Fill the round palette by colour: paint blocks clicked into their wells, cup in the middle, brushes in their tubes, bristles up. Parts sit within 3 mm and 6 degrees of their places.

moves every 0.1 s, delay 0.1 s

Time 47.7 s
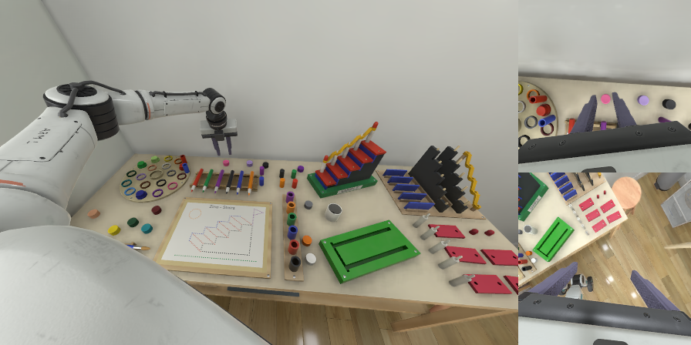C544 R620550234512598513572500431128e610515157 L458622403496596529599500514037e416541325 E529543

L501524500500500499500e505506503
L500519500e504505501
L500511500
L500506500
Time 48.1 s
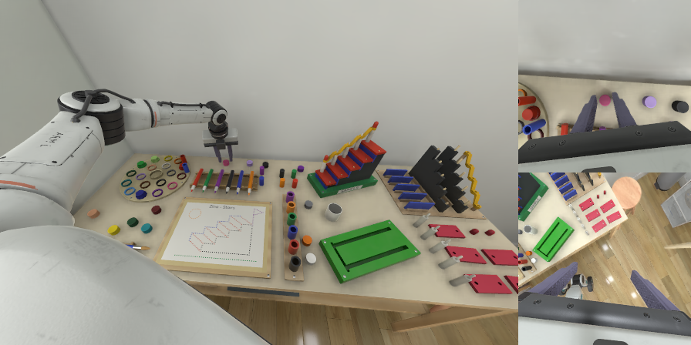C544 R620550234512599513572500431128e610515157 L458631403496596529599500514037e418544325 E529543

hold
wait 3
L500500500500500500463
hold
hold
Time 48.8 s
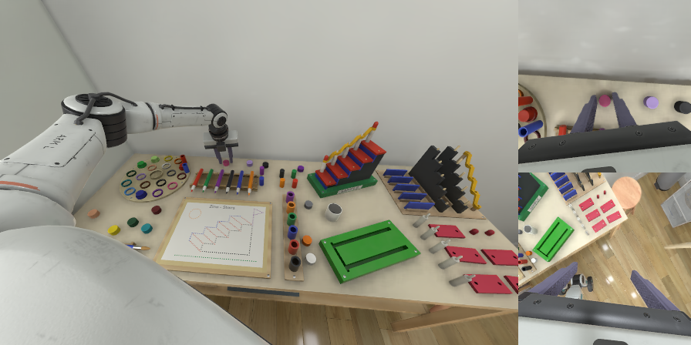C544 R620550234512599513572500431128e610515157 L458633403496596529599500514037e419545325 E529543

hold
hold
hold
L500496500
L500489500
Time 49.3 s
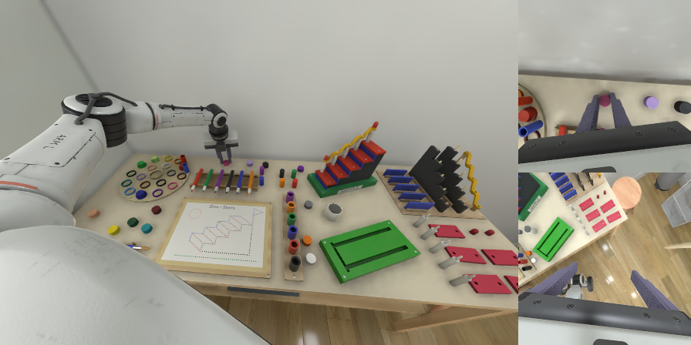C544 R620550234512599513572500431128e610515157 L458633403496596529599500514026e419545325 E529543

L498479498
L493471495
L484470489
L474476480
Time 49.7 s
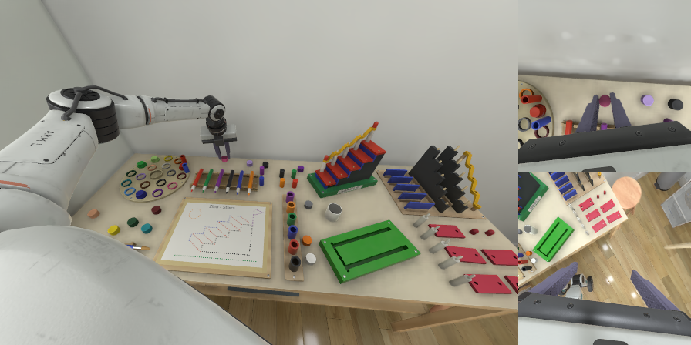C544 R620550234512599513572500431128e610515157 L457625402496596529599500514026e415541324 E529543

L466484475
L463491473e460495476
L461497471
L461500471
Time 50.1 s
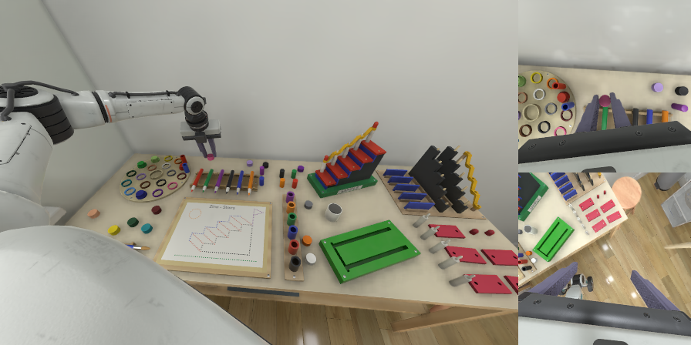C544 R620550234512599513572500431128e610515157 L443617391497595530599499514026e398538315 E529543

L461500471
L462500471
L462503472
L462506472
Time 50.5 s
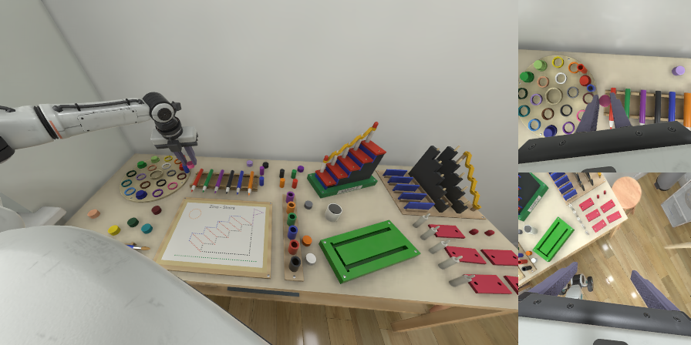C544 R620550234512599513572500431128e610515157 L426617378497595530599499514026e381541301 E529543

L466511475
L475516481
L485517489
L493513495
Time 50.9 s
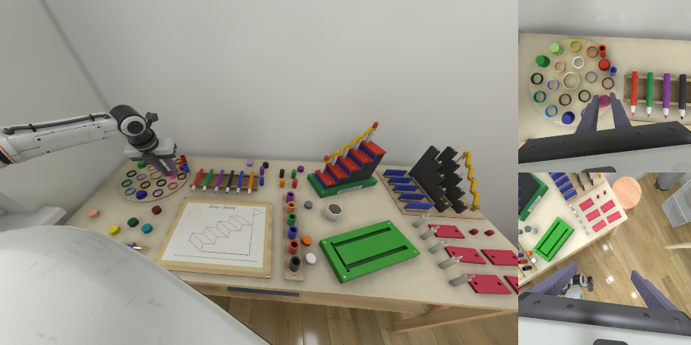C544 R620550234512599513572500431128e610515157 L412621368497596529599499514026e372545287 E529543

L498508498
hold
hold
hold
